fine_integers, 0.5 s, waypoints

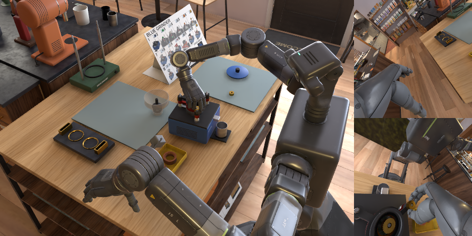R 455 -152 184, 0 -1 -100, -86 51 -1, 16, tips 12 31 124, 23 63 124, 6 61 123, -10 40 62, -21 40 56. L 400 487 408, 0 0 -100, -100 0 0, 96, tips 15 12 123, 21 -106 124, 4 -106 125, -13 -107 122, -28 -104 102. Base. Camera 27 858 1142, 34 -65 -68, -90 -44 -2
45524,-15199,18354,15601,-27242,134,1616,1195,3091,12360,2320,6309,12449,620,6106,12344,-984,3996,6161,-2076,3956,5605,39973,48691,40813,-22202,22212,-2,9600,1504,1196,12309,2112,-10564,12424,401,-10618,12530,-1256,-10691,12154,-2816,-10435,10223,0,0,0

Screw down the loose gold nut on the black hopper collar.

45339,-15193,18460,-1176,-31346,115,0,2117,4946,11815,2191,5462,12273,551,5388,12108,-979,4086,5707,-2121,4066,5197,39915,48693,40822,-22234,22238,-10,9600,1503,1195,12310,2112,-10563,12425,401,-10616,12531,-1257,-10692,12153,-2817,-10435,10224,-7,4,1
